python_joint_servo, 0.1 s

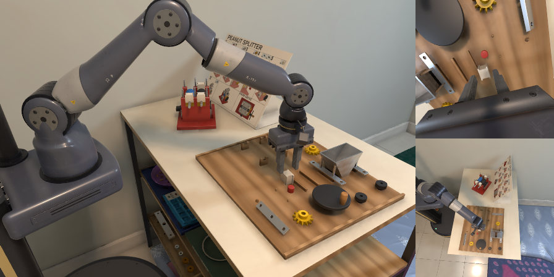R joints 40 62 54 -1 64 71, 517 -387 908, 0 -2 -100, -94 35 0, 38. Torso joints 550. Base. Camera -95 -792 1423, 54 67 -51, 76 -65 -3
arm.servo_j([0.696, 1.077, 0.942, -0.017, 1.114, 1.235])
arm.gripper.move(0.038)
torso.move(0.550)
base.move(0.000, 0.000, 0.000)

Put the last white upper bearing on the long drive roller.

arm.servo_j([0.694, 1.112, 0.924, -0.027, 1.107, 1.233])
